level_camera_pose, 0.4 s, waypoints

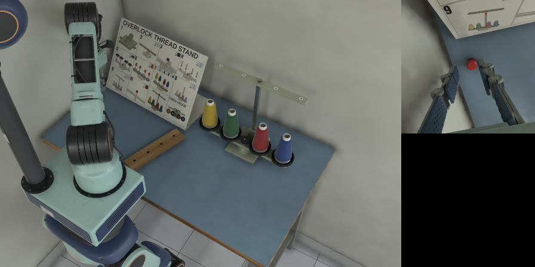R -426 1255 1358, -6 100 4, 83 7 -55, 38. Base. Camera 2083, -1 75 66, 100 1 0
R394814589494600504583507445038 B500500500

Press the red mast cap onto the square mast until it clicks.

R394822588494600504583507445038
